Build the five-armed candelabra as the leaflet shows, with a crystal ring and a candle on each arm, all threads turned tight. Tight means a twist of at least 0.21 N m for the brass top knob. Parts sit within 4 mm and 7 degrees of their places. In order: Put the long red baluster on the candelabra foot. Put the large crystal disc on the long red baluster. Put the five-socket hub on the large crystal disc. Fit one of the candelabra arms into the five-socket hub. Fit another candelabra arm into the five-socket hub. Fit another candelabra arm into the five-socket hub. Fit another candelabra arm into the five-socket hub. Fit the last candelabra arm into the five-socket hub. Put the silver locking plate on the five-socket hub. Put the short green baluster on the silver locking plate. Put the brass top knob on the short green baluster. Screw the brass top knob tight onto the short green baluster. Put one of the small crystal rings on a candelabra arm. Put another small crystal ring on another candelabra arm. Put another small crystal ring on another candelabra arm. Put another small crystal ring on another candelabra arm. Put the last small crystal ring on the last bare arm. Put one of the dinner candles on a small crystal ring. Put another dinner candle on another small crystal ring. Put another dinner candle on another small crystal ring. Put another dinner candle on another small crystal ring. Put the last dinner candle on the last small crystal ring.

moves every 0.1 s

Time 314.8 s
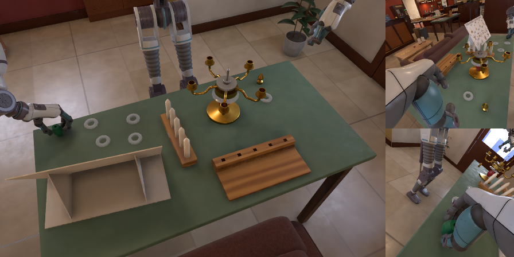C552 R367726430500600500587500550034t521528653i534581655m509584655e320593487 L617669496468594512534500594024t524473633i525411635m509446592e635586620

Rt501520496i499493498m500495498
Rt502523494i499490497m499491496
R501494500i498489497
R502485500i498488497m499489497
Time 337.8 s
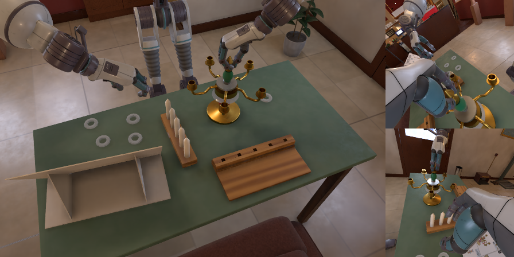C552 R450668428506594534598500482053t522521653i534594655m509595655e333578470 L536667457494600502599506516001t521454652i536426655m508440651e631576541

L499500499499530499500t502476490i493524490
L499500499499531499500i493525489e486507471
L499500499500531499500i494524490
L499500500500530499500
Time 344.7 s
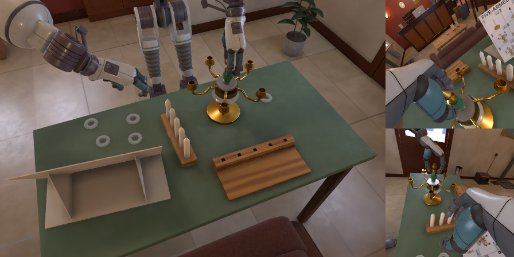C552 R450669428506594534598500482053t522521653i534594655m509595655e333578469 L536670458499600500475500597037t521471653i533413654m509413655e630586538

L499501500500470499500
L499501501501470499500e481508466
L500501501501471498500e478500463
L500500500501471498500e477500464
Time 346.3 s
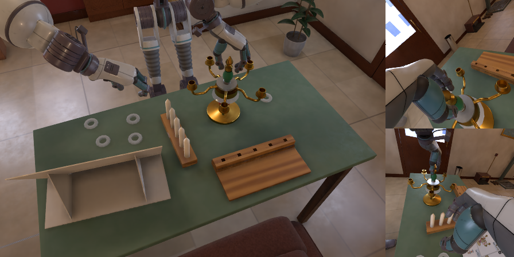C552 R450668428506594534598500482053t522521653i534594655m509595655e333578470 L536670459500600500400500509037t521471653i533413654m509413655e606579502

Li500504500m500505500
Lt500496500m500505500
Lt500497500i500504500m500505500
Lt500497500i500504500m500505500
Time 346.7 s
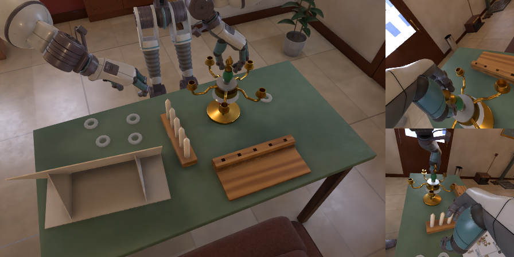C552 R450669428506594534598500482053t522521653i534594655m509595655e333578470 L536670459501600500400501509027t522467653i533419654m509420655e605579502

Lt500502500i500504500m500505500
Li500504500m500505500
Li500504500m500505500
Li500504500m500505500
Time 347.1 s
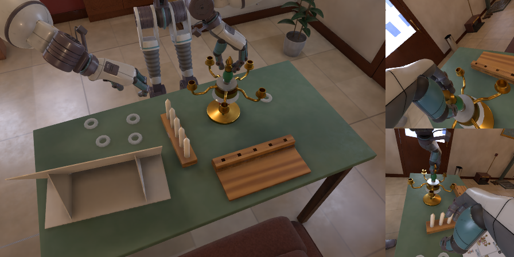C552 R450669428506594534598500482053t522521653i534594655m509595655e333578470 L536670459501600500400501509024t521469653i533423654m509426655e606579502

Li500504500m500500499
Lt500498500i501500500m500502499
Lt501488498i500504498m500506497
Lt502479495i499508497m499510496
Lt502476493i498511496m499512495
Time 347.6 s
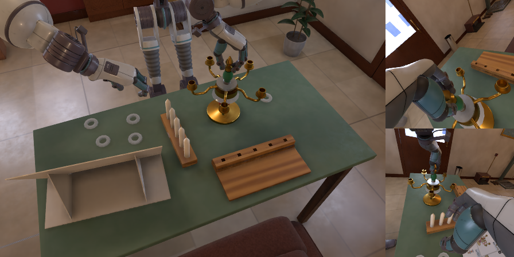C552 R450669428506594534598500482053t522521653i534594655m509595655e333578470 L536670459501600500400501509019t522466653i534425654m509427654e606579502

L500500500500509500500
L500500500500521500500i498512497m499512495
L500500499500529500500t502476493i498513496m499513495e513485514
L500500500499532501500t502472491i497515495m499514494
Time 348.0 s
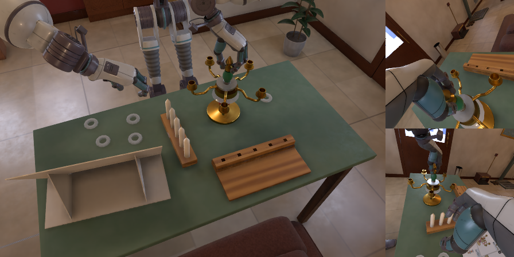C552 R450669428506594534598500482053t522521653i534594655m509595655e333578470 L536671459501600501406501534017t522465652i534426654m508429654e608576505

L500500500499532501500t502469489i497516494m499515493e518485521
L500500500500531500500t502468489
L500500500500531500500
L500499500500532501500e522490531
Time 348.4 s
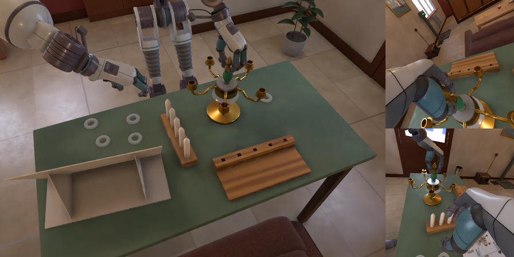C552 R450669428506594534598500482053t522521653i534594655m509595655e333579470 L536671458502600500431501572015t522464653i534426654m507430654e615571514

L501500500500532501500
L501500501500531501500e520490532
L501500501500531501500
L500500500500532501500e524508539
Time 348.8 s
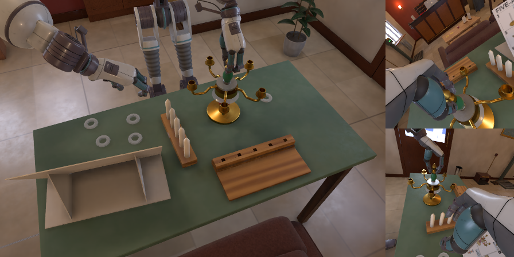C552 R450669428506594534598500482053t522521653i534594655m509595655e333578470 L536671458502600500471500596015t523463653i535426654m507430654e623566526

L501499501500532501500
L501499501500531502500e520510536
L501500501500531502500
L501500501500531501500t500470489i496518493e512505526
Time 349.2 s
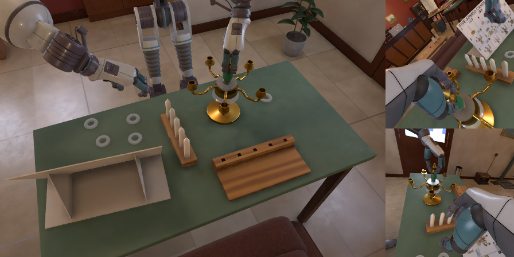C552 R450669428506594534598500482053t522521653i534594655m509595655e333579469 L536671458501600500516500599015t523462653i535425655m507430654e630570540

L501500501500531501500e506498518
L501500501501531501500
L501500501501528501500
L500499501501524501500
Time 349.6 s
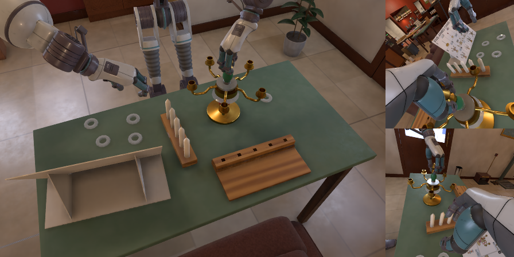C552 R450669428506594534598500482053t522521653i534594655m509595655e333578470 L535671458501600499557500582015t523462653i534425655m507430654e631564543

L501499501501522501500
L501499501501520500500e487473486
L501499500501518499500e497498494
L502499500501517500500t500471489m501515492e507522503
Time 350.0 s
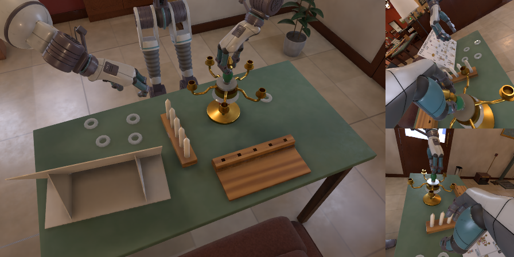C552 R450669428506594534598500482053t522521653i534594655m509595655e333578470 L535671458501600499579500561015t522462653i534425655m507430654e627555539

L502500501501518500500e511534507
L502500501501522500500
L502499501501527500500
L501500502501530500500e499526490
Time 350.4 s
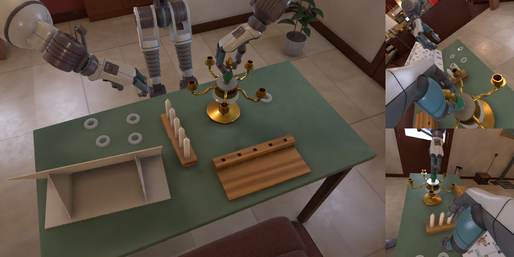C552 R450669428506594534598500482053t522521653i534594655m509595655e333578470 L535671458501600499594500533015t522462652i535424655m509429654e630569540

L501500502501531500500
L502500502502532499500
L502500502502532499500e488510476
L502500502502531499500
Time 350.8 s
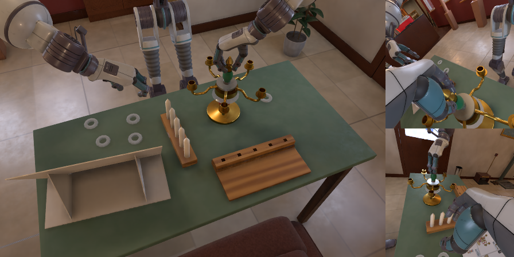C552 R450669428506594534598500482053t522521653i534594655m509595655e333578470 L535671458500600499599500488015t522462652i535424655m509428654e627577532

L502500502501531499500e485504473
L502500502501532499500
L503500502501532499500e482501472
L503500502501532498500
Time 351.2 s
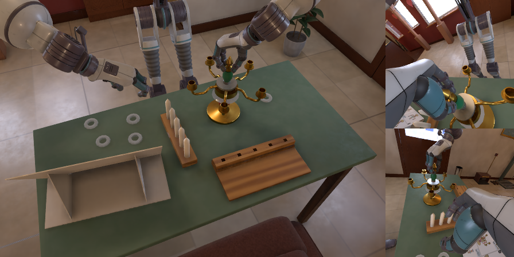C552 R450669428506594534598500482053t522521653i534594655m509595655e333578470 L535671458499600499584500445015t521462652i535424655m509428654e621579521

L503500502501532498500
L503500502501532498500t501472489i496520492m499516492e480498473
L503500501501532498500
L503500501501532498500e479495476
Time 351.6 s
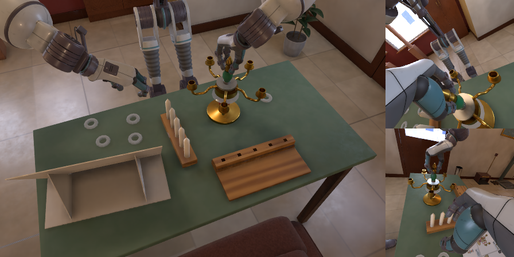C552 R450669428506594534598500482053t522521653i534594655m509595655e333578469 L535671458499600499551500414015t520462652i535425654m509428654e614579511

L504499501501531498500
L504499500500531498500e481493480
L503500500500532498500e481490481
L503499500500532498500e479485481
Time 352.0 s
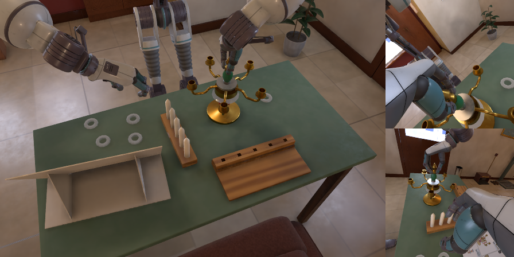C552 R450669428506594534598500482053t522521653i534594655m509595655e333578469 L535671459498600500507500400015t519463652i535426654m509429654e606576503

L503499499500532498500
L503499499500531498500t504470489i495517493e484489486
L503499499500529498500
L503499499500519498500
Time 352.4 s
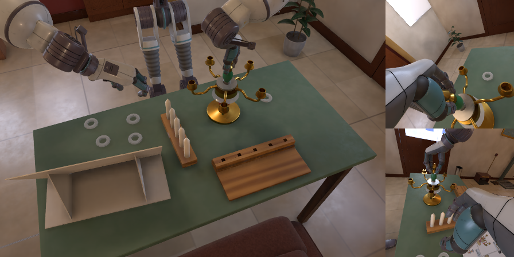C552 R450669428506594534598500482053t522521653i534594655m509595655e333579469 L535671459499600501463500407016t520463652i534426654m509429654e600572497

hold
hold
L503499499499500499500t503477493i498514495m499511495
Lt501492498i499505498m500504498
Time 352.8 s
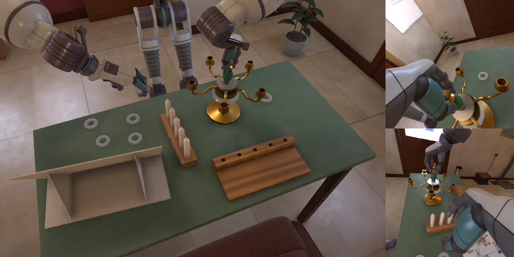C552 R450668428506594534598500482053t522521653i534594655m509595655e333578470 L535671459500600500457500410016t520464652i534426654m509429654e599572497

Lt500501500i500499500m501500500
Lm501499500
Li499499500m500499500
L502500498t501500500m500499500
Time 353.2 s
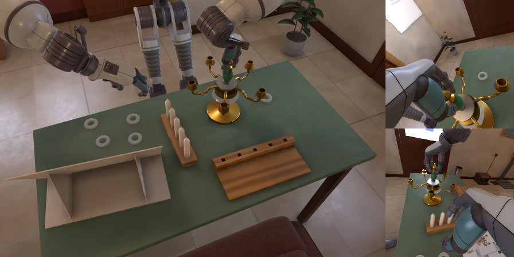C552 R450668428506594534598500482053t522521653i534594655m509595655e333578470 L535671459500600500457500410021t519466653i533423654m509427654e599572497

Lt501502500i500497500m500497500
Lt501506500i500493500m500491500
Lt501508500i500489500m500485500
Lt501504500i500493500m500486500
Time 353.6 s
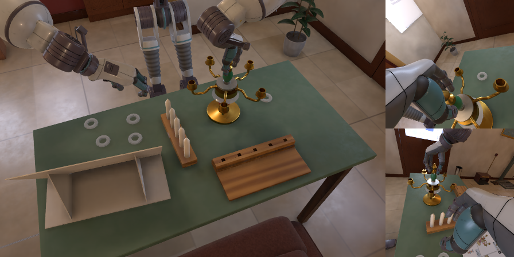C552 R450669428506594534598500482053t522521653i534594655m509595655e333578469 L536671458500600500457500410038t521473653i533414654m509415654e599572497

Lt501500500m500494500
Lt500498500m500501500
L500499500500498500500
L500500500500487500500e503501503
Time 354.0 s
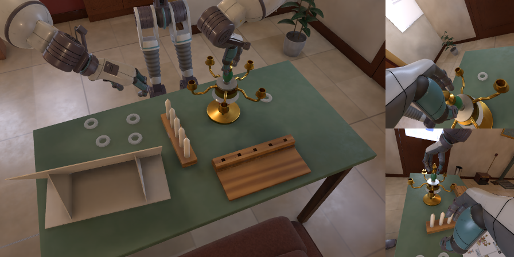C552 R450669428506594534598500482053t522521653i534594655m509595655e333578470 L535670458500600500460500409038t521471653i533413654m509413654e599572497

L501500500500475500500
L501500500500469500500
L501501500500468500500e514506512
L500500500500468501500
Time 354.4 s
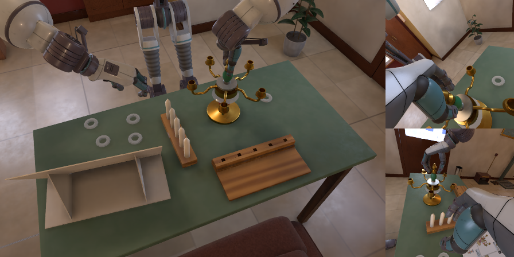C552 R450669428506594534598500482053t522521653i534594655m509595655e333578470 L536671458501600500502500400038t521471653i533413654m509413654e604574501

L500499500500469501500e517504516
L500500500500469501500
L500500500500468501500e518503520
L501499500500468501500
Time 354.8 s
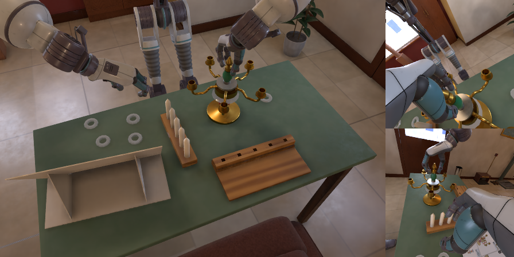C552 R450668428506594534598500482053t522521653i534594655m509595655e333578470 L536670458501600500546499411038t521471653i533413654m509413654e610576508

L501499500500468501500e520501524
L500501501500468501500
L500500500500468501500e521501526
L501499500499468501500
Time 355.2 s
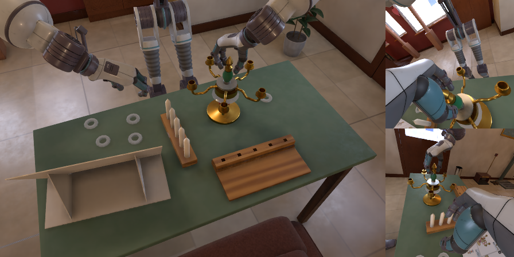C552 R450669428506594534598500482053t522521653i534594655m509595655e333578470 L536671458501600501581499441038t521471653i533413654m509413654e618576517

L501500500499468501500e519498529
L500499500499468501500
L500499500499469501500e516494528
L500501501499469501500
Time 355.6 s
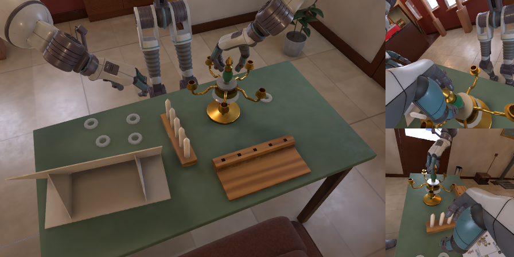C552 R450669428506594534598500482053t522521653i534594655m509595655e333578470 L536671458502600501599499483038t521471653i533413654m509413654e625574528

L500500501499468501500e514490526
L500499500499468501500
L500499501499469501500
L500499501499470501500e507487519
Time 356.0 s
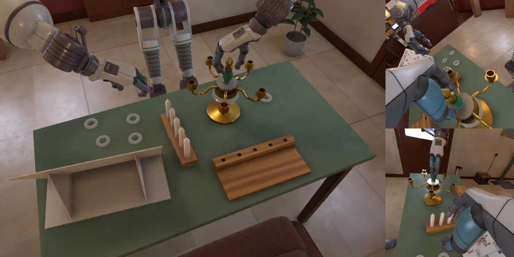C552 R450668428506594534598500482053t522521653i534594655m509595655e333578470 L536670458501600501596499528038t521471653i533413654m509413654e629569537

L500499501499471501500
L499500501499474501500e500479508
L499499500499477500500e500486506
L499500501500478500500e505504510
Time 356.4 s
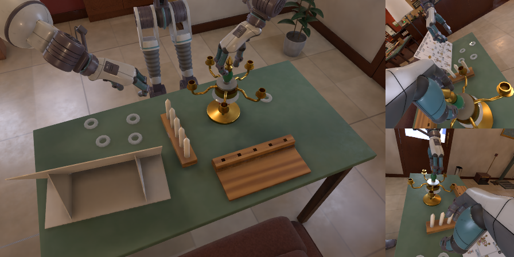C552 R450669428506594534598500482053t522521653i534594655m509595655e333578470 L536671459501600501579499561038t521471653i533413654m509413654e630562541

L499500501500478500500e510524515
L500500501499476500500e512537518
L501500501499474500500
L501501500499471500500
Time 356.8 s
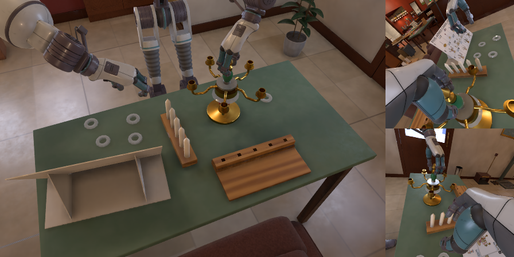C552 R450669428506594534598500482053t522521653i534594655m509595655e333578469 L536671459500600501552499585038t521471653i533413654m509413654e633574547

L500499499499469499500
L499500500499469499500
L498500500499469499500
L499501500499468499500e493515481
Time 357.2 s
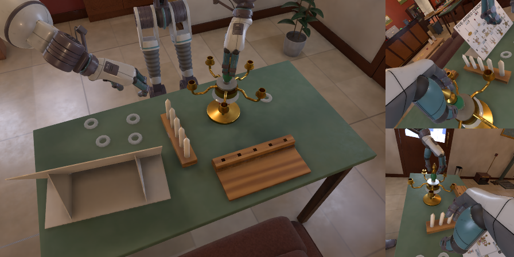C552 R450669428506594534598500482053t522521653i534594655m509595655e333578470 L536670459500600501509499600038t521471653i533413654m509413654e633583546

L500500500499468499500
L499500500499469499500
L499501500500469499500e485511467
L499501500500468499500
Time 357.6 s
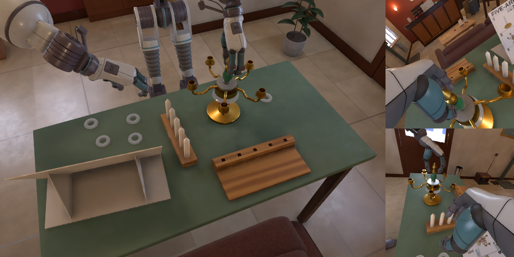C552 R450669428506594534598500482053t522521653i534594655m509595655e333578469 L536670458499600500464500593038t521471653i533413654m509413654e629588536

L499501500501468498500e480508463
L499500501501469498500e477501462
L499500500501469498500
L499502501501468499500e477509467
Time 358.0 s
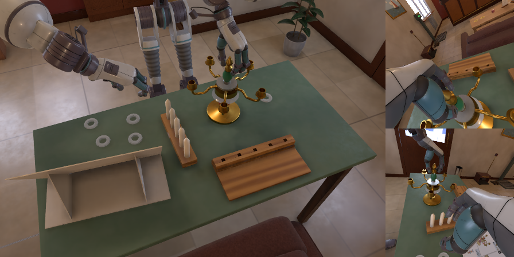C552 R450669428506594534598500482053t522521653i534594655m509595655e333578469 L536671458499600499426500568038t521471653i533413654m509413654e621591522

L499501500501468499500e477505468
L499500500501469499500e475489467
L499500501502469498500e473475466
L499499500502469498500e472467467
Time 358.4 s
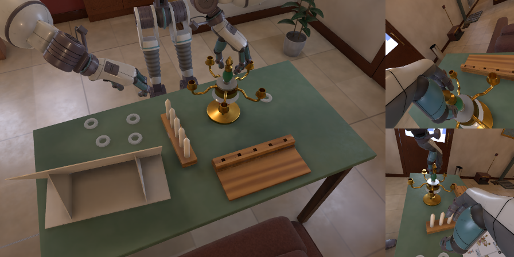C552 R450668428506594534598500482053t522521653i534594655m509595655e333578469 L536670458499600499404500528038t521471653i533413654m509413654e612588509

L499499500501473499500e476469474
L500501501501484499500
hold
hold
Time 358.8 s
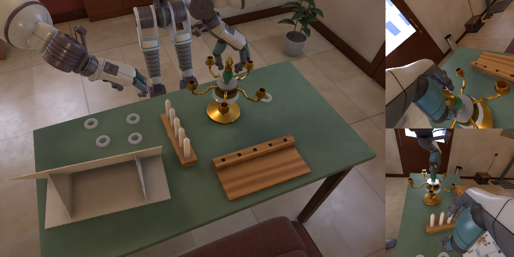C552 R450669428506594534598500482053t522521653i534594655m509595655e333578470 L536671458500600499400500509038t521471653i533413654m509413654e606581503

hold
hold
Lt500498500i500502500m500502500
Lt500496500i500504500m500504500
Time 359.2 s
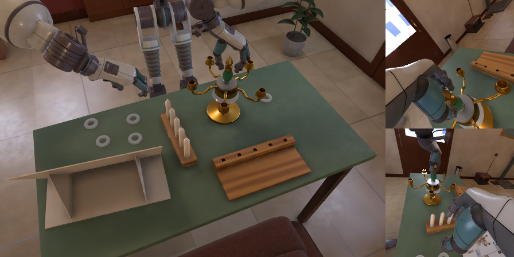C552 R450669428506594534598500482053t522521653i534594655m509595655e333578470 L536671458501600500400501509035t521470653i533414654m509414654e606581503

Li500504500m500504500
Lt500497500i500504500m500504500
Lt500497500i500504500m500504500
Li500504500m500504500
